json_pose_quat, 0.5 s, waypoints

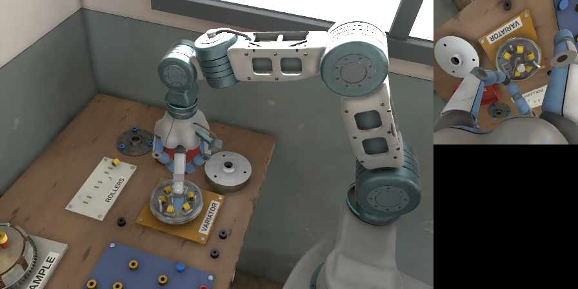R 482 -52 111, 1 0 -100, 86 50 1, 12, tips 0 -14 157, 112 0 148, 0 17 157, -112 0 148. Camera 130 449 764, 34 -64 -69, -86 -52 5
{"arm": {"position": [0.482, -0.052, 0.111], "rotation": [0.003, 0.498, 0.867, 0.002], "gripper": 0.012, "thumb": [0.000, -0.014, 0.157], "index": [0.112, 0.000, 0.148], "middle": [0.000, 0.017, 0.157], "ring": [-0.112, 0.000, 0.148]}}

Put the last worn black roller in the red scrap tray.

{"arm": {"position": [0.525, -0.141, 0.110], "rotation": [-0.002, 0.078, 0.997, 0.000], "gripper": 0.000, "thumb": [0.000, -0.011, 0.156], "index": [0.107, 0.000, 0.151], "middle": [0.000, 0.010, 0.154], "ring": [-0.106, 0.000, 0.151]}}
